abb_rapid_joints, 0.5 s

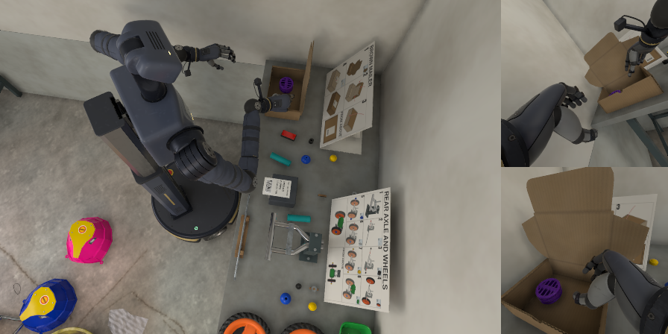R joints 24 11 -54 100 -27 -68 109, 572 18 112, 53 46 -71, 79 -58 21, 27, tips 15 17 124, 16 75 125, 6 44 73, -10 40 65, -21 39 59. L joints -45 56 8 132 -37 -10 82, 408 271 155, 60 -23 -77, -71 28 -64, 60, tips 15 -9 125, 21 -84 125, 4 -84 125, -12 -85 122, -28 -87 109. Torso joints 714. Base. Camera 40 -637 1386, 17 31 -94, 88 -48 0
T_ROB_R: MoveAbsJ [23.7,11.5,-54.4,100.3,-27.1,-68.1,109.0], vmax, fine, tool0;
T_ROB_R: g_MoveTo 26.8;
T_ROB_R: Set_thumb [15.4,17.5,124.5];
T_ROB_R: Set_index [15.5,74.9,125.5];
T_ROB_R: Set_middle [6.3,43.5,72.6];
T_ROB_R: Set_ring [-9.9,40.0,65.2];
T_ROB_R: Set_little [-21.2,39.5,58.6];
T_ROB_L: MoveAbsJ [-45.0,56.4,7.7,132.0,-36.6,-9.6,82.3], vmax, fine, tool0;
T_ROB_L: g_MoveTo 59.9;
T_ROB_L: Set_thumb [15.0,-9.2,124.7];
T_ROB_L: Set_index [21.0,-83.9,125.3];
T_ROB_L: Set_middle [4.0,-84.5,125.4];
T_ROB_L: Set_ring [-12.5,-85.3,121.6];
T_ROB_L: Set_little [-27.5,-87.0,109.4];
Set_torso [714.5];
Set_base [0.0,0.0,0.0];

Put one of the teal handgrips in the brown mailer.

T_ROB_R: MoveAbsJ [10.9,13.9,-52.5,112.8,-51.7,-88.6,118.6], vmax, fine, tool0;
T_ROB_R: g_MoveTo 31.7;
T_ROB_R: Set_thumb [15.4,14.5,124.5];
T_ROB_R: Set_index [15.0,79.6,125.8];
T_ROB_R: Set_middle [6.3,43.4,74.3];
T_ROB_R: Set_ring [-9.7,40.1,66.5];
T_ROB_R: Set_little [-21.6,39.5,60.0];
T_ROB_L: MoveAbsJ [-44.9,56.4,7.7,132.0,-36.6,-9.7,82.3], vmax, fine, tool0;
T_ROB_L: g_MoveTo 60.2;
T_ROB_L: Set_thumb [15.2,-8.9,124.7];
T_ROB_L: Set_index [21.0,-84.2,125.3];
T_ROB_L: Set_middle [4.0,-85.0,125.4];
T_ROB_L: Set_ring [-12.5,-85.2,121.6];
